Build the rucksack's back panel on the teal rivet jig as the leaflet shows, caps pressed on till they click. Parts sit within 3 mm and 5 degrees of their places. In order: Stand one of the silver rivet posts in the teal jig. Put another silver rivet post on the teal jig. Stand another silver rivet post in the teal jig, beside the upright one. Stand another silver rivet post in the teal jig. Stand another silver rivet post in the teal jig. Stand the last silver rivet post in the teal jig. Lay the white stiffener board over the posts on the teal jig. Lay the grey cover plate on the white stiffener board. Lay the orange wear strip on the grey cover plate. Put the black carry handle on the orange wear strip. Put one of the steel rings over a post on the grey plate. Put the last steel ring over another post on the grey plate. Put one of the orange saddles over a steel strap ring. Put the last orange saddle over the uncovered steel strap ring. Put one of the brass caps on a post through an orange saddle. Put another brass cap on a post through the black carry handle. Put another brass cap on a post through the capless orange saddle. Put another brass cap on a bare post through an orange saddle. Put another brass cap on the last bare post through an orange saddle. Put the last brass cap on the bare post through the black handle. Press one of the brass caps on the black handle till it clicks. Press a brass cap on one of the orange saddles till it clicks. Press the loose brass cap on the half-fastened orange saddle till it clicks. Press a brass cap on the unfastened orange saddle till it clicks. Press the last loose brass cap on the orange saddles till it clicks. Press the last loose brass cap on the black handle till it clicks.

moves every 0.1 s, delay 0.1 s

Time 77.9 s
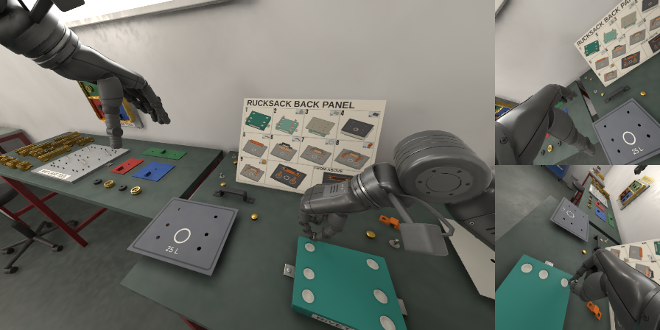C535 R530579295500600500412500548000t515537624i516556625m506544570r490541562l479539557e608571252 L446526321500600500469500405096t515512623i521394624m504394625r487393622l472396602e380509255 E518523

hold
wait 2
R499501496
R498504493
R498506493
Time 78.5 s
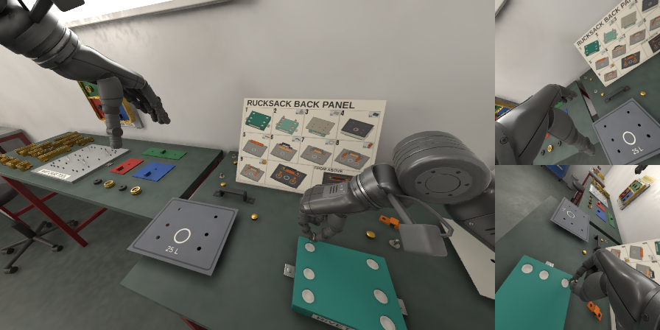C535 R529580294500600500412500548000t515537624i516556625m506544570r490541562l479539557e608572251 L446526321500600500469500405096t515512623i521394624m504394625r487393622l472396602e380509255 E518523

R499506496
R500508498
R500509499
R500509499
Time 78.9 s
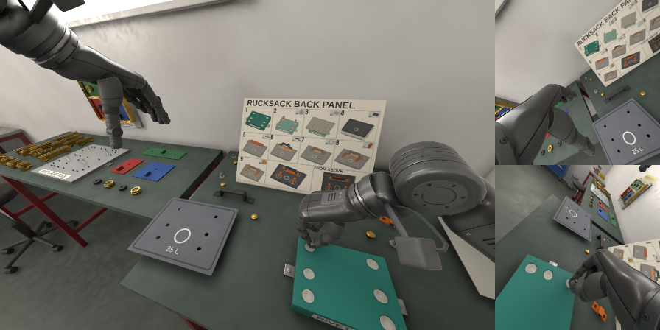C535 R529583294500600500412500548000t515537624i516556625m506544570r490541562l479539557e609574250 L446526321500600500469500405096t515512623i521394624m504394625r487393622l472396602e380509255 E518523

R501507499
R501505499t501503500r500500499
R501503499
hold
